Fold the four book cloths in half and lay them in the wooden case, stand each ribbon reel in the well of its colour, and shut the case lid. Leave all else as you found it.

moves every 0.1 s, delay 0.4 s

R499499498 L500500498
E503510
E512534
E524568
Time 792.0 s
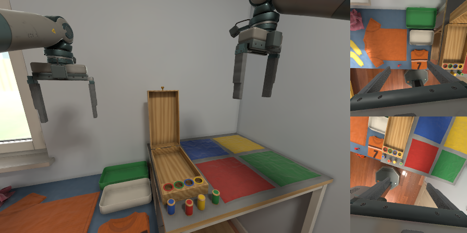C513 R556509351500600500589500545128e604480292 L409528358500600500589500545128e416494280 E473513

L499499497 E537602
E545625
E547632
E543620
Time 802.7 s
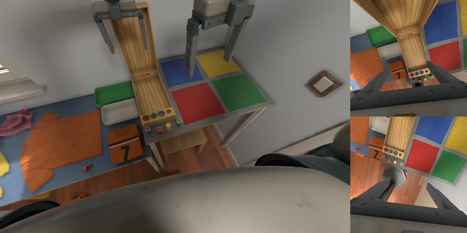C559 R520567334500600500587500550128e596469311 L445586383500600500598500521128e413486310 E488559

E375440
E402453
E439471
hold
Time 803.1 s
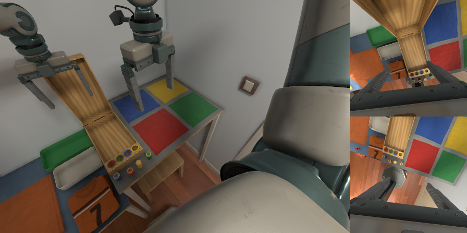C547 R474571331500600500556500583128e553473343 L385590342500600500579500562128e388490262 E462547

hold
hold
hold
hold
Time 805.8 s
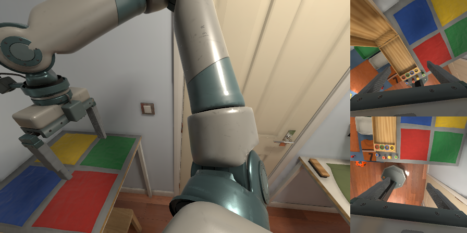C535 R435575311500600500517500598128e502478354 L349594284500600500547500588128e385495213 E438535

R501499499
R501498502500501500500
R502497508501503501500
R504496515501505502500
R507494523501507503500
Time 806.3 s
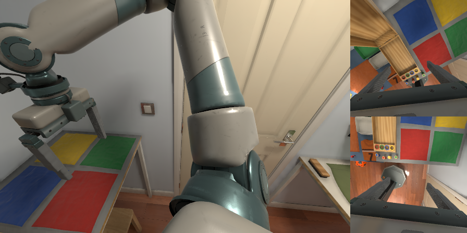C535 R435575311500600500517500598128e502478354 L349594284500600500547500588128e385494213 E438535

R511493530501509503500
R514492537501511504500e534507512
R517492543501514504500e540508513
R520493548501515505500e546511514
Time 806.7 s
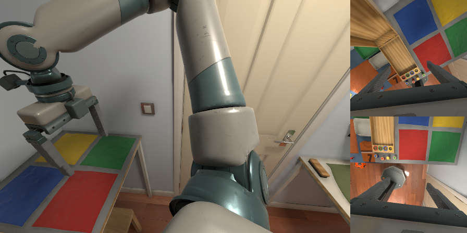C535 R435574314499600500520500598128e504478354 L349594284500600500547500588128e385494213 E438535

R524495551501517505500e550516516
R529498552500518505500e554522517
R532501552499519505500e557528517
R535505550498519505500e558534517
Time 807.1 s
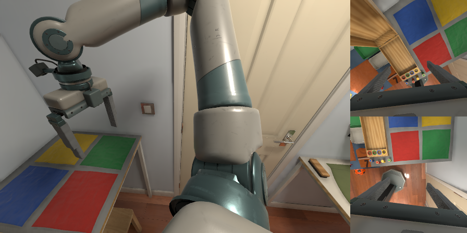C535 R439572325495600501532500595128e515480358 L349594284500600500547500588128e385495213 E438535

R537510548496519505500e557539517
R537516544495518504500
R537523538494518504500
R534529532493516503500
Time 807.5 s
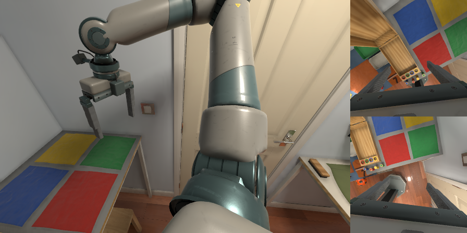C535 R447572342490599502550504587128e532486364 L349594284500600500547500588128e385495213 E438535

R531534525492515503500e542563517
R526539518491513503500e535565515
R521542510490511503500
R514545503490509502500
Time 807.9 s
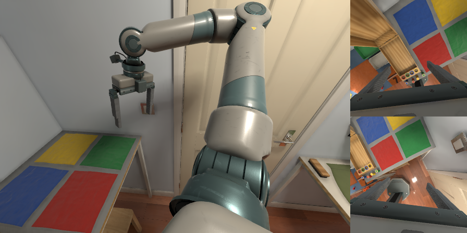C535 R458577356484599498565512575128e551500369 L349594284500600500547500588128e384495213 E438535

R508545496489507501500e510568514
R502545490490505501500e502567513
R497543485490503501500e497566512
R493541481491501501500e490563511
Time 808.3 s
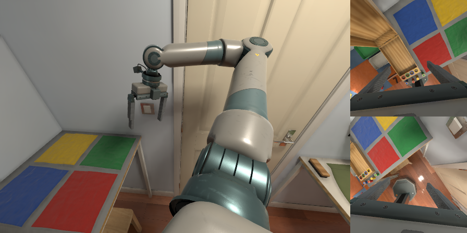C535 R466589362480597490574522563128e564521374 L349594284500600500547500588128e384495212 E438535

R490537478492500500500e486562511
R488534476493499500500e482560509
R486530476494498500500e478554508
R485525476494497500500
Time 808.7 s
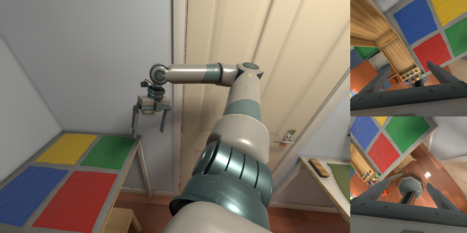C535 R466603360477595480577530556128e567542378 L349594284500600500547500588128e384495212 E438535

R485521477495496500500
R486516479496497500500
R488513481497497501500e481528502
R491510484e486517502
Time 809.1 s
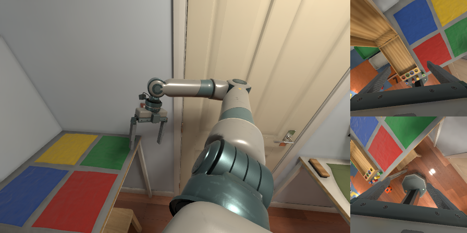C535 R463614353478593472577535554128e562559381 L349594284500600500547500588128e384495212 E438535

R494506488499498501500
hold
R499500496
R500500498
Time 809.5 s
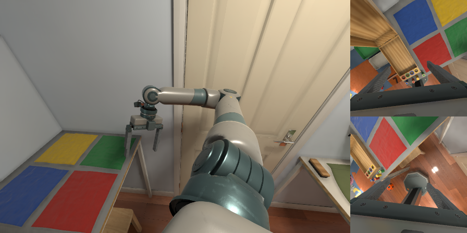C535 R458620347479592467575537555128e556571382 L349594284500600500547500588128e385495212 E438535

hold
hold
hold
hold
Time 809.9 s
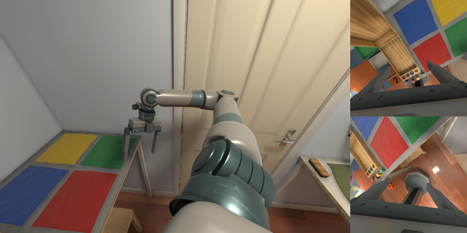C535 R457621345479592466574538556128e554573383 L349593284500600500547500588128e385494212 E438535

hold
R501498498
R501498497
hold
R501498497
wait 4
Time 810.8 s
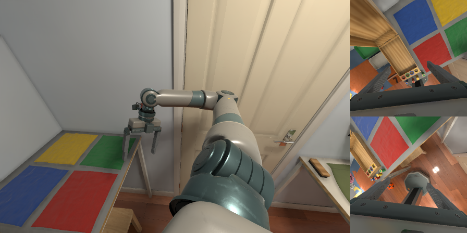C535 R457621345479592466574538556128e554573383 L349593284500600500547500588128e384494212 E438535

R499500497
R497502494499499500500
R494505490
R491508485498497500500e482518501
R487510480498496500500e476523501
R483513474498495500500e469526501
R479514469498494500500e462529501
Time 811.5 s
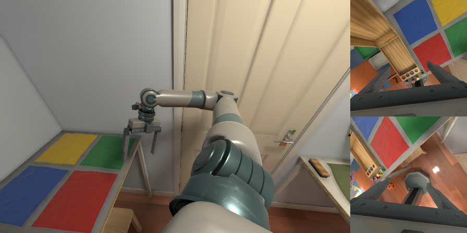C535 R457621345479592466574538556128e553574383 L349593284500600500547500588128e384494212 E438535

R475515464498492500500e455529501
R472514459498490500500e448530500
R469513454499489500500e440529498
R468512449501488500500e433527496
